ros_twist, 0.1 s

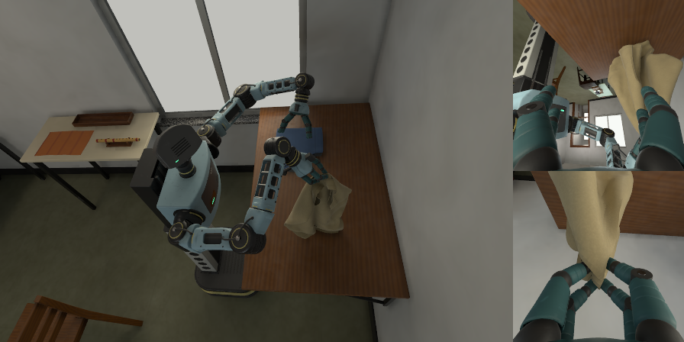R 560 -19 440, 65 0 -76, -6 100 -4, 0, tips 18 -5 132, 19 11 132, -19 9 132, -19 -7 132. L 464 267 363, -19 -68 -71, 94 -34 7, 112, tips 19 66 131, 19 -66 131, -19 -66 131, -19 66 131. Base. Camera 499 -617 1326, -16 57 -81, 99 9 -13

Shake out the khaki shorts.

right_twist: {linear: {x: -0.018, y: -0.001, z: 0.130}, angular: {x: -0.01, y: -0.16, z: -0.01}}
right_gripper: {position: 0.000}
right_thumb: {thumb_x: 0.000, thumb_y: 0.000, thumb_z: 0.000}
right_index: {index_x: 0.000, index_y: 0.000, index_z: 0.000}
right_middle: {middle_x: 0.000, middle_y: 0.000, middle_z: 0.000}
right_ring: {ring_x: 0.000, ring_y: 0.000, ring_z: 0.000}
left_twist: {linear: {x: 0.028, y: -0.003, z: 0.022}, angular: {x: -0.39, y: 0.08, z: 0.47}}
left_gripper: {position: 0.112}
left_thumb: {thumb_x: 0.000, thumb_y: 0.000, thumb_z: 0.000}
left_index: {index_x: 0.000, index_y: 0.000, index_z: 0.000}
left_middle: {middle_x: 0.000, middle_y: 0.000, middle_z: 0.000}
left_ring: {ring_x: 0.000, ring_y: 0.000, ring_z: 0.000}
cmd_vel: {linear: {x: 0.000, y: 0.000}, angular: {z: 0.00}}
